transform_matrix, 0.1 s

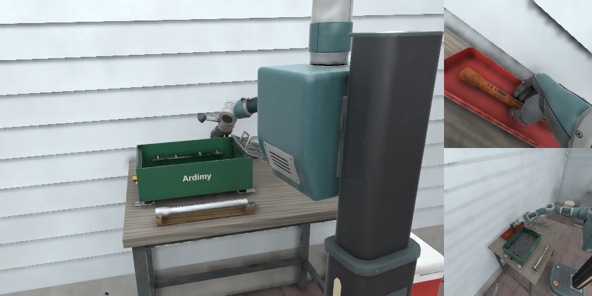R 773 -59 802, 3 9 -100, 99 -14 2, 27, tips 15 26 124, 21 68 126, 4 67 125, -13 68 121, -27 68 109. Base. Camera -483 444 1284, 87 -37 -32, -40 -92 -3
matrix: 0.137 0.990 0.029 0.773 0.986 -0.140 0.090 -0.059 0.093 0.017 -0.995 0.802; gripper: 0.027; thumb: 0.015 0.026 0.124; index: 0.021 0.068 0.126; middle: 0.004 0.067 0.125; ring: -0.013 0.068 0.121; little: -0.027 0.068 0.109
base: 0.000 0.000 0.000

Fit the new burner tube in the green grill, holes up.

matrix: 0.138 0.990 0.030 0.774 0.986 -0.140 0.090 -0.059 0.093 0.017 -0.995 0.803; gripper: 0.029; thumb: 0.015 0.024 0.124; index: 0.021 0.070 0.126; middle: 0.004 0.069 0.125; ring: -0.013 0.070 0.121; little: -0.027 0.072 0.109
